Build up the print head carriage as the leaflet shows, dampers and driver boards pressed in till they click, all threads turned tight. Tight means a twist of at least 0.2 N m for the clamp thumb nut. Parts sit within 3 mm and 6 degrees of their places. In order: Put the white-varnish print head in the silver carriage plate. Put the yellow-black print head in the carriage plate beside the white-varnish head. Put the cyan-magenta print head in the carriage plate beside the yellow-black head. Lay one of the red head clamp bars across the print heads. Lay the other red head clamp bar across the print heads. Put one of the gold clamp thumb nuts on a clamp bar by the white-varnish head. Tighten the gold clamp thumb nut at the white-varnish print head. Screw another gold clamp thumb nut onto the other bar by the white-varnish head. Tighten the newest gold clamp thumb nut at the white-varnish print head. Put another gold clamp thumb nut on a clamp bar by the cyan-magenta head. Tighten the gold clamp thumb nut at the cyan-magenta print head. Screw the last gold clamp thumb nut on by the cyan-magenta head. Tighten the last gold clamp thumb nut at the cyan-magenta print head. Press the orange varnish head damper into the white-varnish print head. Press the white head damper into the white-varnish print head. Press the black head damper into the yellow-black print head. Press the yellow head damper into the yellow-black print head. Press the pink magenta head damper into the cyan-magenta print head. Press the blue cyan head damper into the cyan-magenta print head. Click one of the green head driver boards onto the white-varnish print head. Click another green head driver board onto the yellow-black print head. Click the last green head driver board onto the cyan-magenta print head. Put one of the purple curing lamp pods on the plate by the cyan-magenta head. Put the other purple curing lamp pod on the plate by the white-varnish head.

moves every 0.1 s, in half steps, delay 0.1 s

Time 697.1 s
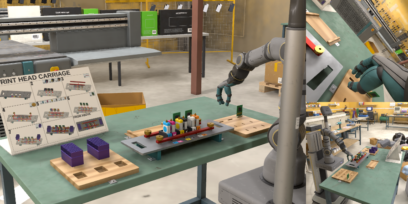C515 R571608653502600503445499583019t513524604i520555605m505555605e605542558

R578510629
R575516629499496504500
R570526623498496503500
R566534612498496503500
R552540587
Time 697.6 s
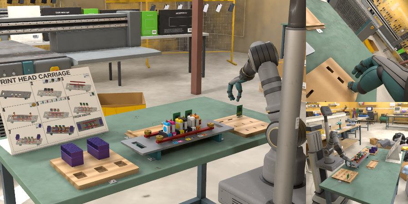C515 R587610678501600500443500582019t513524604i520555605m505555605e587551582

R539544562499498502500
R521536536
R511526518
R504514508
hold
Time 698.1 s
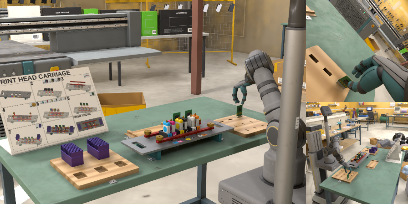C515 R594618690500600499442501581019t513524604i520555605m505555605e589561597

hold
hold
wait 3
R498500499e493502500
hold
hold
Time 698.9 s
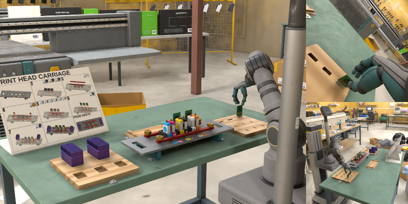C515 R594619690500600499442501581019t513524604i520555605m505555605e589561597

hold
hold
R498508499502500501500t500502500i500498500m500497500
R498514499t500504500i500496500m500495500
R498520499i500496500m500495500
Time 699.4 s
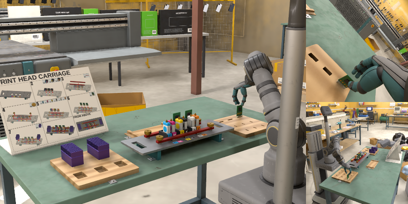C515 R594619690500600500442500581017t513524604i520554605m505553605e588561597

R500520500t500504500i500496500m500495500
Rt500503500i500495500m500495500
R500508500t500503500m500495500
Rt500504500i500495500m500495500
R500502500i500495500m500495500
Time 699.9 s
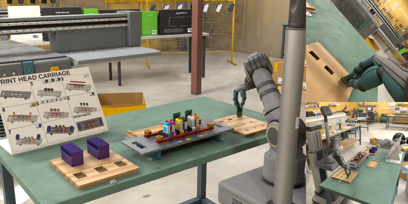C515 R594622690500600500442500581004t513530604i520547605m505546606e588561597

Rt500504500i500495500
Rt500503499i500499499m500498498
Rt501509497i499497498m500496497
R500500500t502515494i498495497m499494496
R500492500t501513495
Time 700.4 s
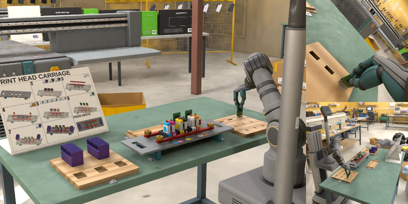C515 R594622690500600500442500581000t513532604i520544605m505543605e588561597

R498480499t501510497i499496499
R496456492t501510496
R487434480t502512496i499495498m500494497
R471422455502502501500t502512495i499494497m500494497
R453420427
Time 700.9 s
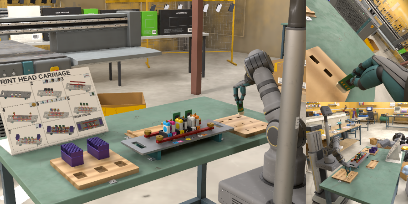C515 R593616688500600500442500581000t513534604i519544605m504543605e588560595

R436430402502502501500t501513495i499493497m500493497
R428442386502502501500
R423458376502500501500
R421466372502500501500
R417474374500500503500
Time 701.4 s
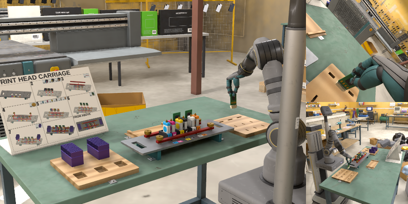C515 R580603669499600503443498582000t513533604i520543605m505542605e590546573

R413476376500500503500
R408472383503500502500
R403468386
R399464391506502502500
R394464395
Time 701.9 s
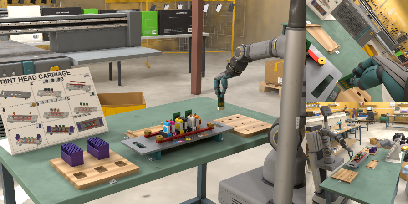C515 R562598645498600504443495582000t513533604i520543605m505542605e613542554

R389466401503502502500
R384466408503502502500
R378468416
R374468422503502502500
R369470428
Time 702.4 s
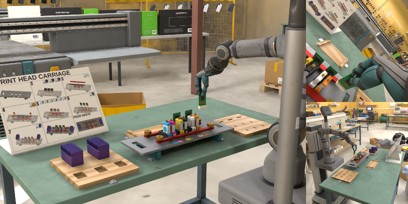C515 R540591626497600507445492583000t513533604i520543605m505542605e615543547

R366472431503500502500
R367488434
R370510437502500504500
R390546447
R414576458502502504500
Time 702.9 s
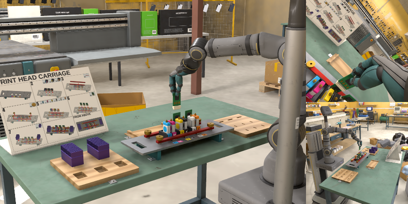C515 R514589613496600509445490583000t513533604i520543605m505542605e604542551

R447586475
R471582485502500501500
R488560493
R497540498
hold
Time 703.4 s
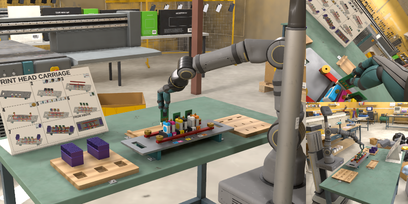C515 R505602608496599510446489583000t513533604i520543605m505542605e595542555

hold
hold
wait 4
R502500504
hold
hold
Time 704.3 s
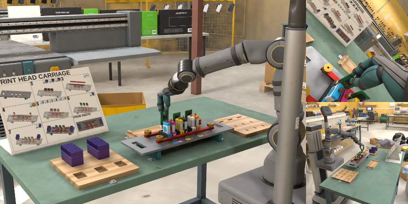C515 R505605608495599510446489583000t513533604i520543605m505542605e595542555

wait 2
R499500502503498500500t502514494m500492495
R499502502507494498500
R497506500510492497500
R499506502511492496500
R499504502
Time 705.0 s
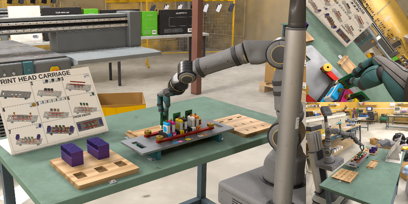C515 R505605608496599513444487582000t514533604i520543605m507543605e595542555

hold
hold
R500500500502500501500
hold
hold
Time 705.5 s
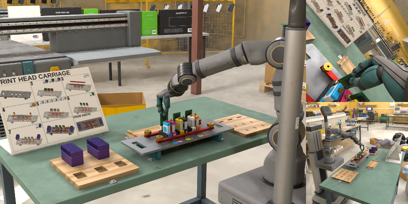C515 R505606608497599516442485580000t514533604i520543605m507543605e595542555

R500500503
hold
R502500504501496498500
R502502504504494498500
R502504504
R502508504
